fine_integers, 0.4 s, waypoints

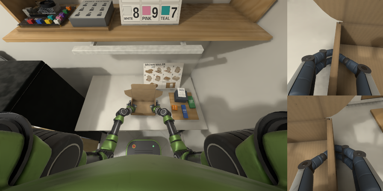R 513 -124 26, 68 -5 -74, -4 -100 4, 3, tips 0 -15 144, 12 5 144, -12 5 144. L 518 122 26, 70 5 -71, 1 -100 -6, 5, tips 0 13 143, 12 -9 144, -12 -9 144. Base. Head 0 60. Camera 93 -3 950, 50 0 -86, 0 -100 0
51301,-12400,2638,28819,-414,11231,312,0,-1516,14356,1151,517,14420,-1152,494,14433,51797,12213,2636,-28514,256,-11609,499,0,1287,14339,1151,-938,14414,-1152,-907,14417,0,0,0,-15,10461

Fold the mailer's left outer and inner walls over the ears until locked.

51441,-12355,1862,28363,-472,11816,0,0,-427,14059,1152,-684,13819,-1151,-604,13933,51714,12199,2389,-28379,-266,-12278,0,0,690,14119,1151,-748,14323,-1152,-617,14315,3,0,1,-23,10460
